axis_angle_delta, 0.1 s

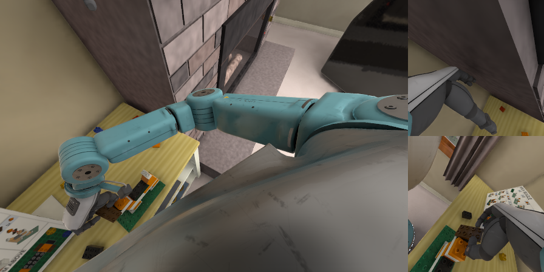R 279 211 858, 0 0 -100, -33 94 0, 16, tips 16 25 107, 19 67 108, 6 45 62. L 542 -31 1212, 0 0 -100, -100 0 0, 96, tips 15 12 123, 21 -106 124, 4 -106 125. Base. Camera 138 -34 1304, 40 -25 -88, -53 -85 0

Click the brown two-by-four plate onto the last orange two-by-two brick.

right position: 0.1 0.3 1.8; gripper: 0.1; thumb: 0.2 1.4 -0.7; index: 0.1 -1.4 -0.7; middle: 0.0 0.0 0.0
left position: 0.0 0.0 0.0
base: 0.0 0.0 0.0
